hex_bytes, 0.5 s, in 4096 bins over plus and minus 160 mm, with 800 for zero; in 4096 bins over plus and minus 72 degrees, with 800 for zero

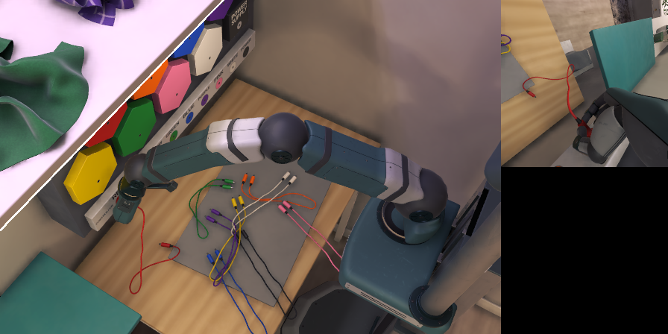R -304 1199 678, -17 77 62, -44 50 -74, 2, tips 17 33 107, 19 54 109, 7 46 63. Base. Camera 1493, 1 83 55, 100 -1 0

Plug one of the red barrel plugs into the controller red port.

7CB7F682E800800800FFF80A83D7E280F7D17D7800800800800800800
